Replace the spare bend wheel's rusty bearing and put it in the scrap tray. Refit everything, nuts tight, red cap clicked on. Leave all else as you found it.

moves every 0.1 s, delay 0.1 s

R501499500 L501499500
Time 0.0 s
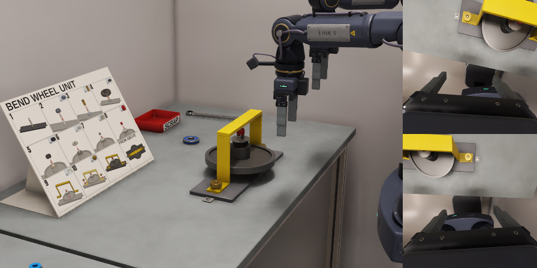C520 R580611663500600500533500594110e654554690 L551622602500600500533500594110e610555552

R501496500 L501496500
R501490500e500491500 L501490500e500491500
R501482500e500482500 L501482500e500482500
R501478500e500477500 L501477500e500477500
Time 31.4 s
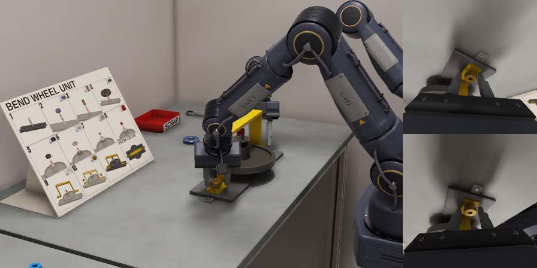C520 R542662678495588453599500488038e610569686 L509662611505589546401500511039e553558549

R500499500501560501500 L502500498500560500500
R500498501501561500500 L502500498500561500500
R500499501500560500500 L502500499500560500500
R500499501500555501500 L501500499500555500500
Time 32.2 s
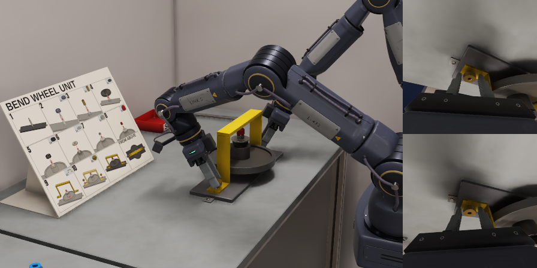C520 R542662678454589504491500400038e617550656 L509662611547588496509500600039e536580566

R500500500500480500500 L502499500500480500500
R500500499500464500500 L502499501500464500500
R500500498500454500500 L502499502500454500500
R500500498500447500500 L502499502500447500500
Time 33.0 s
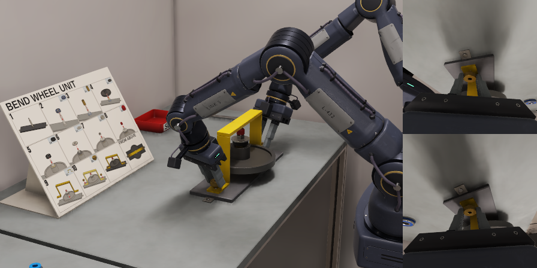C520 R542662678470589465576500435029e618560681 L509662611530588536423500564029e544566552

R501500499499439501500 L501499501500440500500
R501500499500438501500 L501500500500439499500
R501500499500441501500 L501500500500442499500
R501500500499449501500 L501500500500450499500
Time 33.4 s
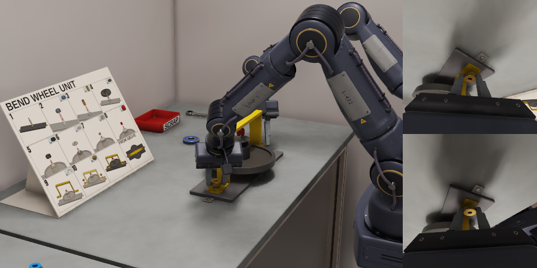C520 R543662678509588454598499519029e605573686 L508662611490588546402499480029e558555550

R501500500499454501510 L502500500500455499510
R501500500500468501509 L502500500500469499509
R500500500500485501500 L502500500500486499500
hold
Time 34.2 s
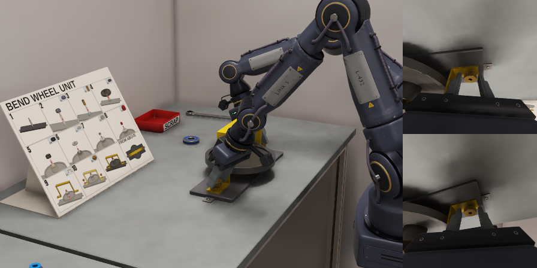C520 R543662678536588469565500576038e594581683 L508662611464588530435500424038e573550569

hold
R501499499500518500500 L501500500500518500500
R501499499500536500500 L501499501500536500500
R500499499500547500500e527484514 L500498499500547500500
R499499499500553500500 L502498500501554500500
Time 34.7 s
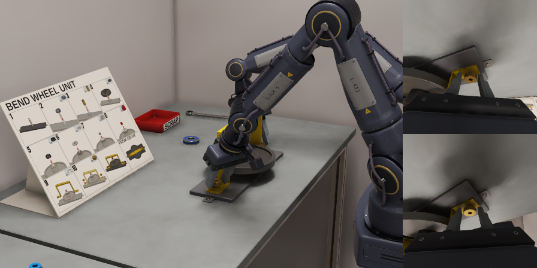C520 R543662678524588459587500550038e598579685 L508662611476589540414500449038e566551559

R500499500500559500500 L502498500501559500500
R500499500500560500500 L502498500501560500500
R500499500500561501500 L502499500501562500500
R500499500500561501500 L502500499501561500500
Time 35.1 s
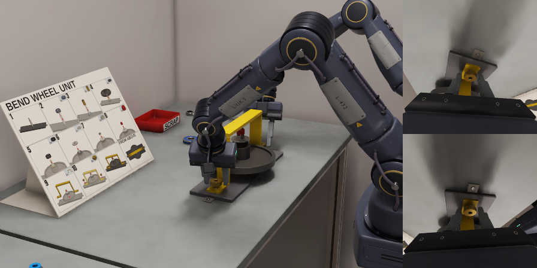C520 R542662678486588455595500469038e612568686 L509662611514589544405500530038e552559549

R500498501500561500500 L502500498500561500500
R500499501500561500500 L502500498500561500500
R500499501501558500500 L502500499500559499500
R500499501501551500500 L502500499500551500500
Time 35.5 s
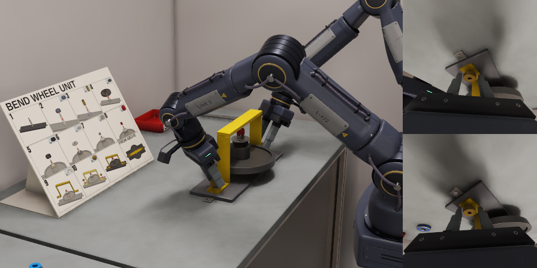C520 R542662678456588483536500407038e621556676 L509662611543588518463499593038e539572556

R500499500500546500500 L502500499500546500500
R501499500500534500482 L501499499500534500482
R500498501501517500500 L501499500499517500500
R500499501501495500500 L501499499499495500500
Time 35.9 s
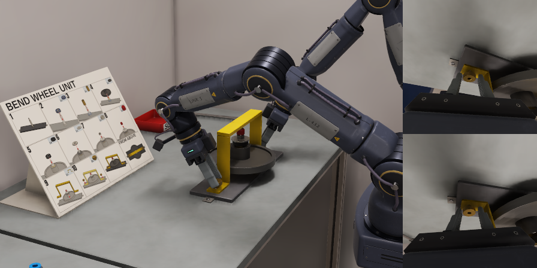C520 R542662678454588509479500402036e616550655 L509662611546588491521500598038e536580567

R500500499500473500500 L502500500500473500500
R500500498500459500500e515510554 L501500501500459501500
R500500498500450500500 L500499501500450500500
R500500498500443500500 L500498501501444500500
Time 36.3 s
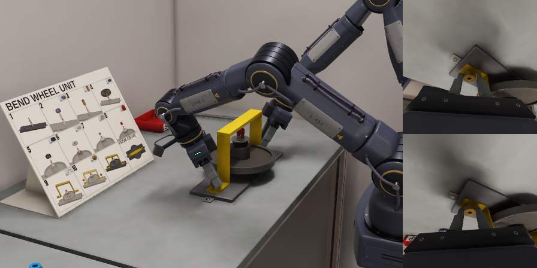C520 R542662678454588495510500400028e620552666 L509662611546588505489501599032e537577562

R500500498500439501500 L500498501501441500500
R501500498500437501500 L500498501500438500500
R501500498500439501500 L500498500500440500500
R501500498500438501500 L500498500500439500500
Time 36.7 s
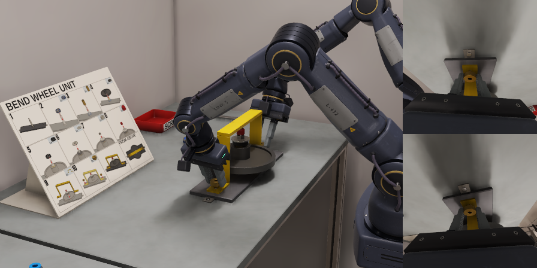C520 R542662678478589459588499452028e617561682 L509662611522588542412500547029e545565551

R501500498499440501500 L500498499499441499500
R501500499499439501500 L500499499499440499500
R501500499499443501500 L501499498500445499500
R501500500500450501500 L502499499500452499500
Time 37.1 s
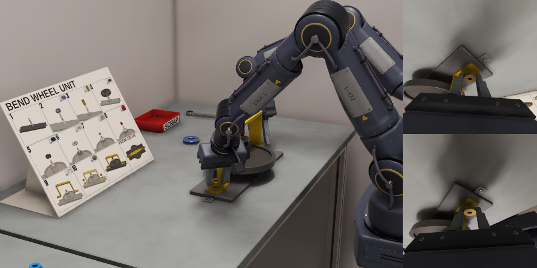C520 R543662678513588455597499526028e603574686 L508662612486588545404499472029e559554551

R501500500500457501510 L503499499500458499510
R500500500500474501500 L503499499500475499509
R500500500500495501500 L503499499500496499500
R500500499500517501500 L504499500500519499500
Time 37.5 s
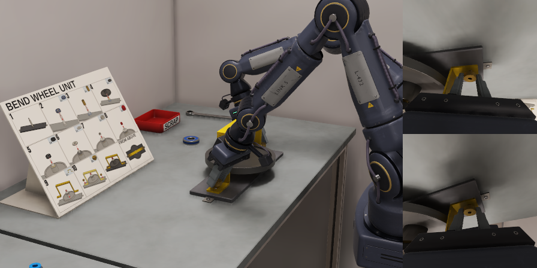C520 R543662678536588469566500575028e594580682 L507662611464588530435500424030e572550568

R500500499500534500500 L502499501500536499500
R499499499500545500500 L500499500500546500500
R499499499500553501500 L501498501500554500500
R500499499500559501500 L502498501500560500500
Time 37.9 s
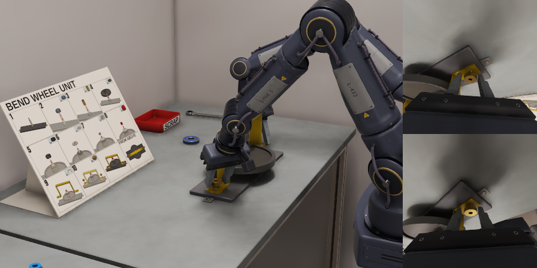C520 R542662677516588456594500534038e600577685 L508662611484589543406500465038e563552554

R501499500500561500500 L502499500501562500500
R500499501500560500500 L502499499501561500500
R499498501500561501500 L502499499501562499500
R500498501500561501500 L502500499500561499500
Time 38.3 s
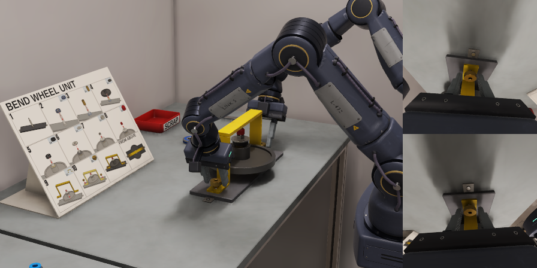C520 R542662678476589460585500448038e614564683 L509661611524589540414500551038e548562549

R500499501500560500500 L502501499500560500500
R500499501500557500500 L502500499500558500500
R500499500501552500500 L502499498500553500500
R501500501501546500482 L501499498500546500482
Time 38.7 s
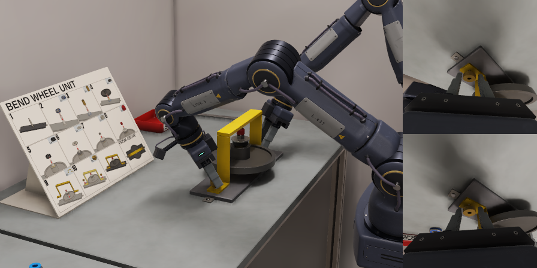C520 R542662678454588492517499401038e621553670 L509662611546588508483500599038e537575559

R501499500501534500500 L501499499500534500500
R500498500501517500500 L501500500500516500500
hold
hold
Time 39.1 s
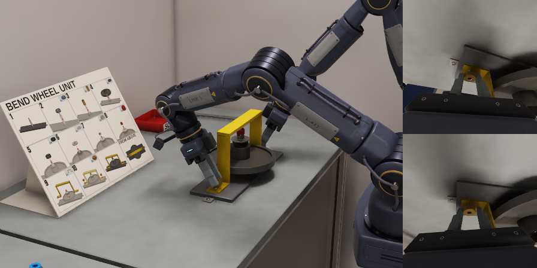C520 R542662678455588511477501403029e615550651 L509662610546588490522500598029e535580567

L501500501500500500500
hold
hold
R500500498499482500500 L502499501500482501500e499497487
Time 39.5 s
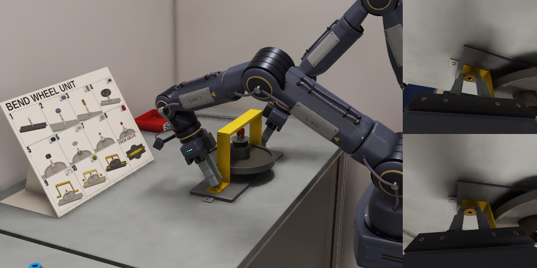C520 R542662678455588511477501403028e615550651 L509662610546588489523500597029e535581567

R500500498499463500500 L502499501500463501500
R500499498500453500500 L502499502500453500500
R500499498500446500500 L502498502500447499500
R500498498500441501500 L501498502500442499500
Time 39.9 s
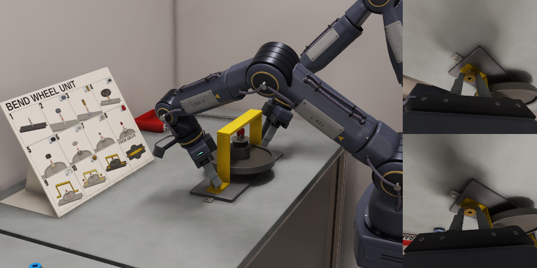C520 R542662678455589491520500402028e621552669 L509662611545589510479500598029e537576559

R500498498500439501500 L501497502500439499500
R500497498500440501500 L501497501500440500500
R501497498499440501500 L501497501500440500500
R501497498499438502500 L501496501500439499500
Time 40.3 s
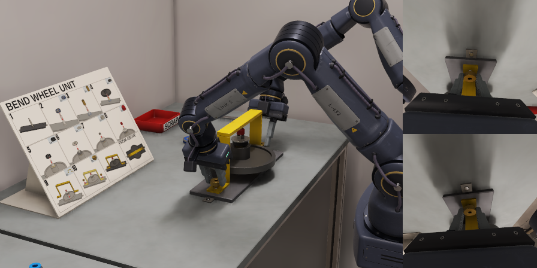C520 R542661678478589460587499451028e616563683 L508661611522588541412499548029e547564548

R501496499499438502500 L501496500500440499500
R501498499499443501500 L501496500500444499500
R501499500500449500500 L501496500500450499500
R501499500500453500500 L502498500500455499500
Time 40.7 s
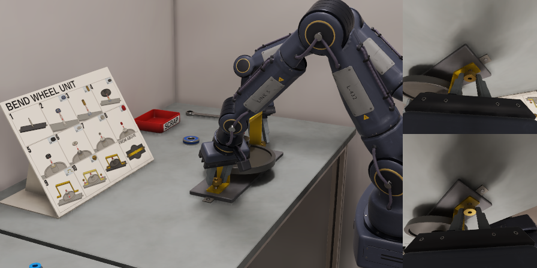C520 R543660678516588456594500535028e602575686 L508661611482588544407499463029e561553551

R501499500500465500500 L502498500500466500500
R501499500500483500500 L502497500500484500500
hold
hold
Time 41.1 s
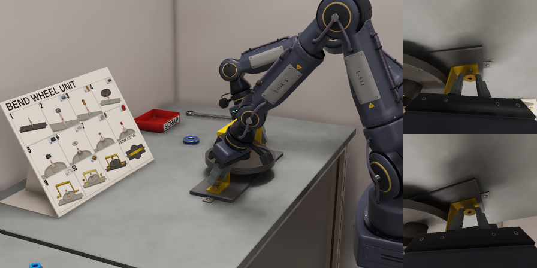C520 R543660678536588469565500576028e594580682 L508660611463588530435500424029e573549567

hold
R501487500500502500500 L501486499499503499500
R503476501500505500500 L500475497499507499500
R510480507500515501500 L497479490500519500500e495496470
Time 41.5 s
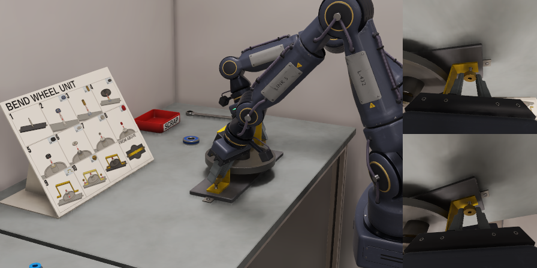C520 R543657678535588468567500574028e595580682 L508657611465588531434500425029e574549566

R517492514500526500500e527486516 L494491483500531500500
R521502520500534500500 L491500479500539500500
R523506522500538500500 L490503478501542501500
R526508524499542500500 L491505476501545501500
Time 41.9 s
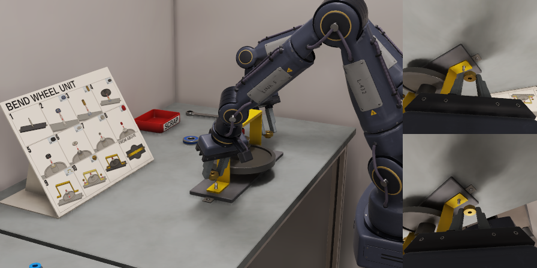C520 R550655684520588458590500543028e605573687 L505654604482589543408500462029e568549551

R527510526499544500500 L491506473501549500500
R525513524500540500500 L490508472501551500500
R517519516500526500500 L489509471501551500500
R509521508500513500500 L491511474500546500500
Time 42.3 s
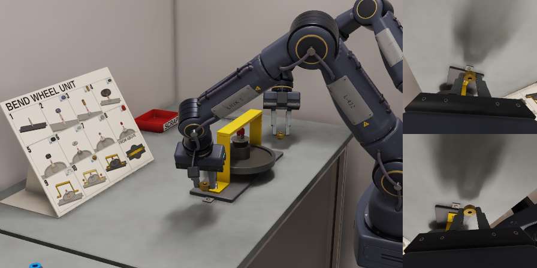C520 R560660694493588453599500486028e621566691 L501657593515588545405500531029e554558544

R503518502 L495518483500531500500
R501512500500501500500 L499521492500517500500
R501506500 L500519496
R501502500500500500523 L500512498
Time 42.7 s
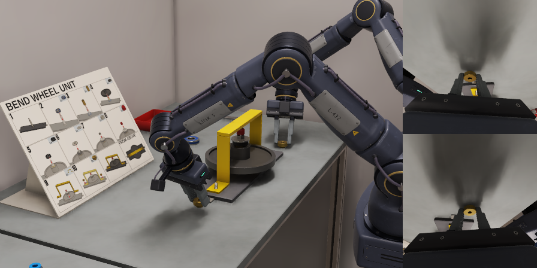C520 R561667695490588453598500479028e622567693 L498664587531588536424500565029e542568545

L501506499
L501502500500500500523
hold
hold
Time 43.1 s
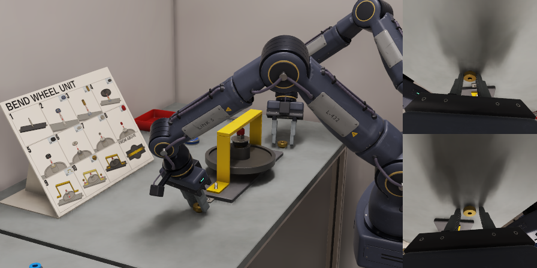C520 R561667696490588453598500479050e622568693 L498667587532588536425500566029e541570545

hold
L501500500
hold
R501499499
L501499500
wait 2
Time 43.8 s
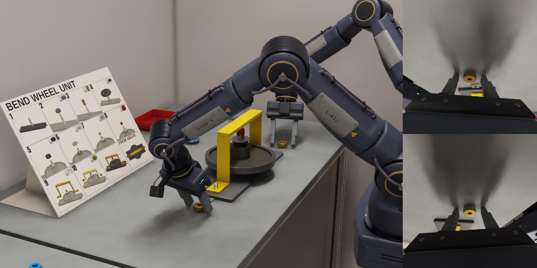C520 R561667695490588453598500479051e622568693 L498667587532588536425500566052e540570546

R501485500 L501485499499503501500
R500470499501500500500 L500471498497510503528
R497457495503501500500 L499464496495524508500
R493452489504502499532 L498465495492536512500
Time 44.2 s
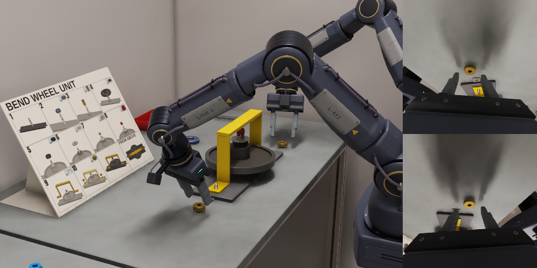C520 R561659695490588454598500479051e624565691 L498660586532590530433500574052e542568546

R487452482506504498500 L497465494492543514500
R483458476509505498500 L497465494494544515500
R478464470512506497500 L497464493497545517500
R475470466513507496500 L498465493499544517500
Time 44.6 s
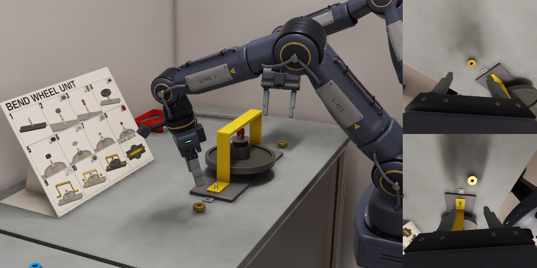C520 R555640687490593465596500473071e628556681 L496645584522598503489499599080e549562549

R473475464513507496500 L497468494502541516500
R472477463514507495500 L497471495503536513500
R473478464514508495500 L499483497502521508500
R473478464514508495500 L500494499501508503500
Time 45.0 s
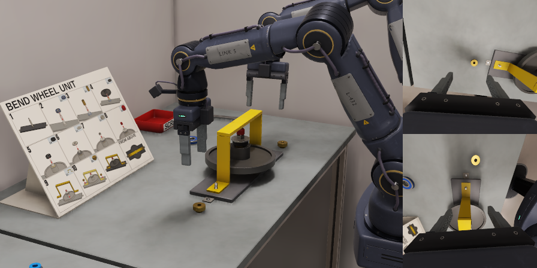C520 R543630672494599485593500463083e623552670 L495632582501600500543500590080e559554543

R477481469511507495500
R483486477508505496500
R492493488
R498497496502501500500
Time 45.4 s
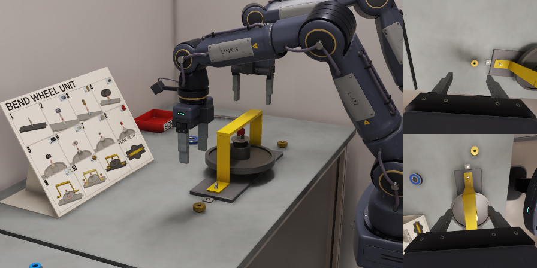C520 R534623661500600500589500455083e612553660 L495632582500600500545500589080e560554542

hold
hold
hold
R502500500
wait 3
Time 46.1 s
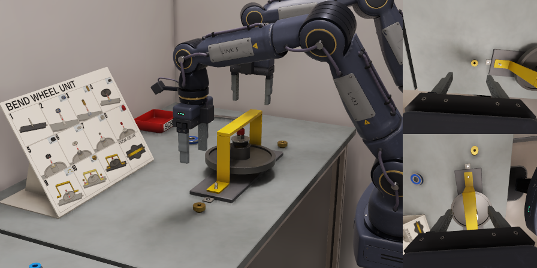C520 R534623661500600501589500455083e612553659 L495632581500600500545500589080e560554542

R495500488
R489501476499500500486
R483503465e481509490
R483506465
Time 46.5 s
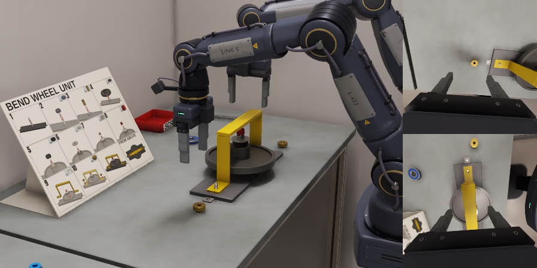C520 R530623654500600500589500455083e609554657 L495632581500600500545500589080e560554542

R488516473
R495525487
R500524496
R501517500
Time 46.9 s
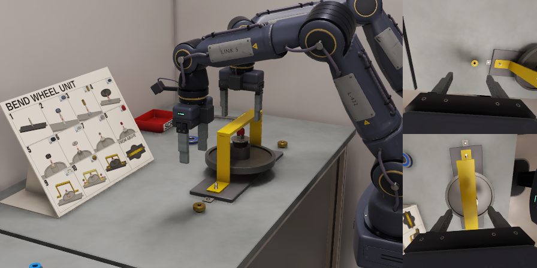C520 R525630645500600500589500455083e602557653 L495632581500600500545500589080e560554542

R501508500
hold
hold
R502499501500500500460
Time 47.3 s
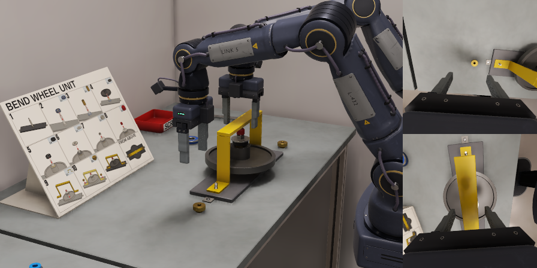C520 R525635644500600500589500455069e601558653 L495632581500600500545500589080e560554542

R502499501500500500460
R502499500500500500471
R501499500
R501499500
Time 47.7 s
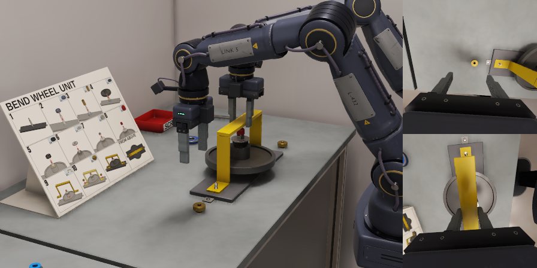C520 R525635645500600500589500455035e602558653 L495632581500600500545500589080e560554542

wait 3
R501486500
R502472500
R506459497
R514455493
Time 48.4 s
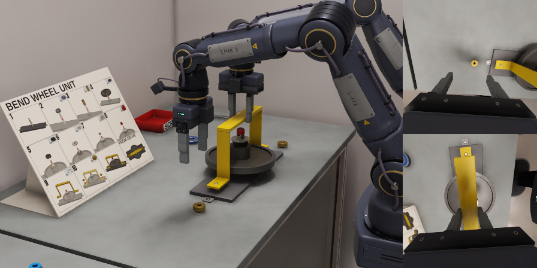C520 R525630645500600500589500455035e603557653 L495632582500600500545500589080e560554542

R527466487
R539479482
R546491479
R547496478
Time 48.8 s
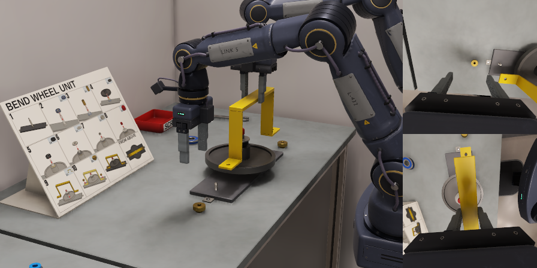C520 R533617641500600500589500455035e613551652 L495632581500600500545500589080e560554542

R545504478499499499500
R541511480
R530525486
R517537493
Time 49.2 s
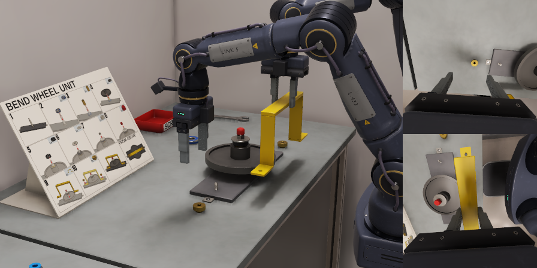C520 R554618630500600499589499455035e628545653 L495632581500600500545500589080e560554542

R507540497
R502532500
R502521500 L502499500
R502512500
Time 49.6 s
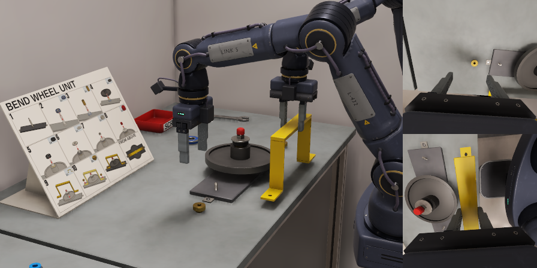C520 R558632628501600499589499455035e626546652 L495632582500600500545500589080e560554542

R501505500
R501503501500500500522
R501501500
hold
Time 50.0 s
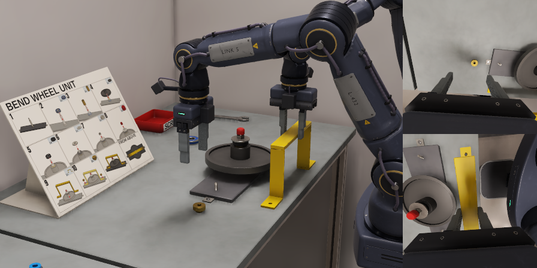C520 R558638628501600500589499455035e625546652 L495632581500600500545500589080e560554542

hold
hold
hold
hold
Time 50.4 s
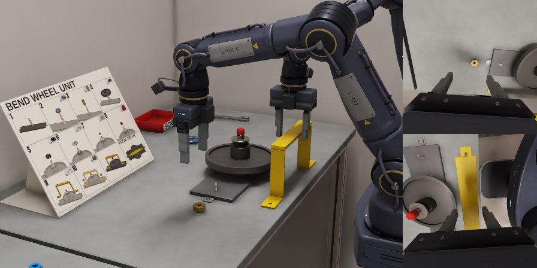C520 R558638628501600499589499455057e625546652 L495632582500600500545500589080e560554542

hold
hold
hold
R501486501
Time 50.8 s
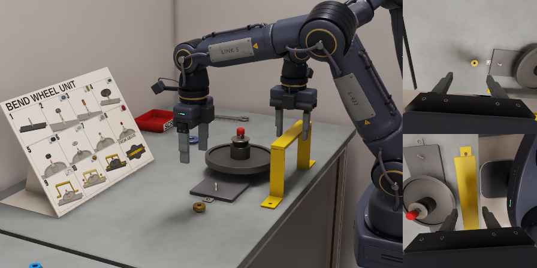C520 R558638628501600499589499455057e625546652 L495632582500600500545500589080e560554542

R501474502500499501500
R501472510500494501500
R502480522500487500522
R501490537500480500500
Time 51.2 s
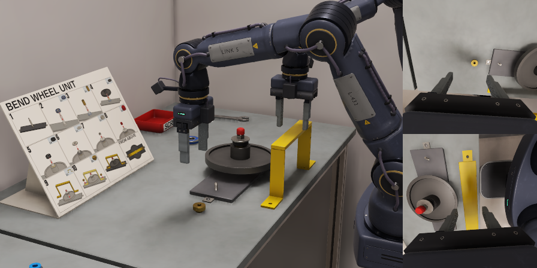C520 R558630630500600499591500459057e628545653 L495632581500600500545500589080e560554542

R501499548501473500500
R501503552501470500500
R501503553500469500500
R501503553500470500500
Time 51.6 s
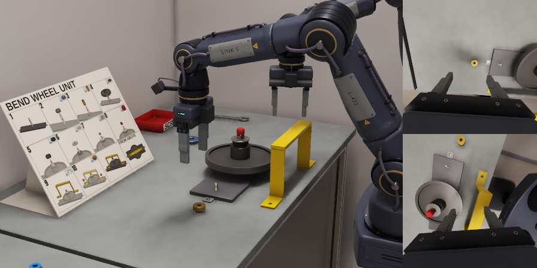C520 R558628648500600500600500493073e632546660 L495632582500600500545500589080e560554542

R501503552500470500500
R501503553501469501500 L501499500
R501503553501469501500
R501503552500470500500
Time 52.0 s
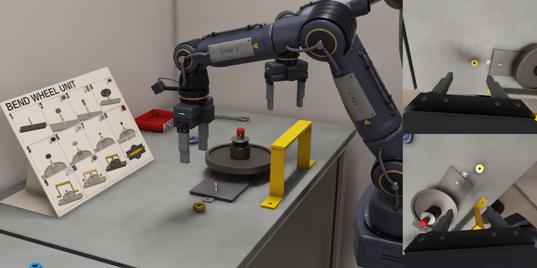C520 R558630670500600499593500537079e633548667 L495632582500600500545500589080e560554542

R501503552500470500500
R501503552500469500500
R501503550501470500500
R501502542501475501500
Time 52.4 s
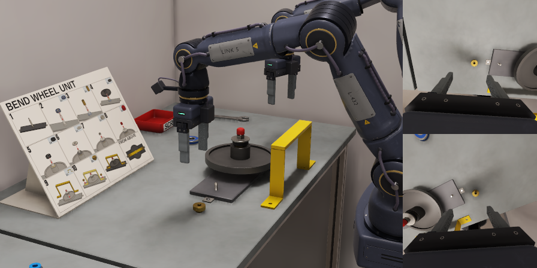C520 R558631693500600499568501573079e631551674 L495632582500600500545500589080e560554542

R501501532500481501500
R501500516500490500500
hold
hold
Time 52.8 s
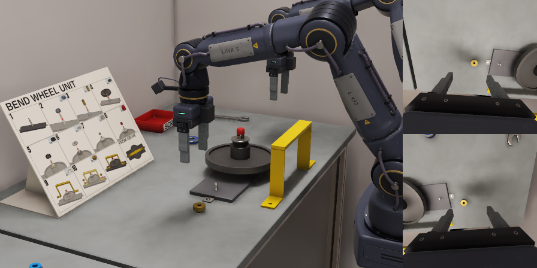C520 R558632707500600499545501589079e629554678 L495632582500600500545500589080e560554542

hold
B501500500
B507495500
B519487500
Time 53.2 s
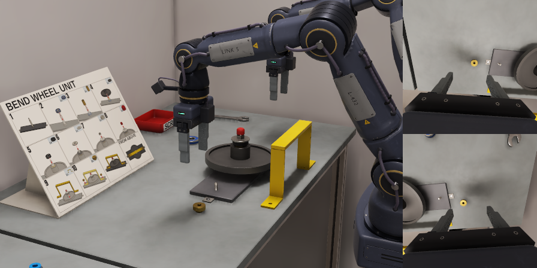C520 R558632707500600499545501589079e629554678 L495632582500600500545500589080e560554542

B532478501
B541472501
B546468501
B545469501
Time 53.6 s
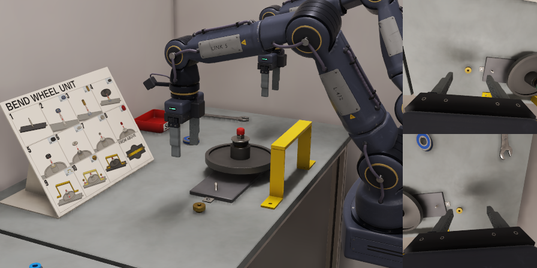C520 R553632716500600499545501589079e622554691 L490632591500600501545500589080e553554555

B539473501
B529480500
B516489500
hold
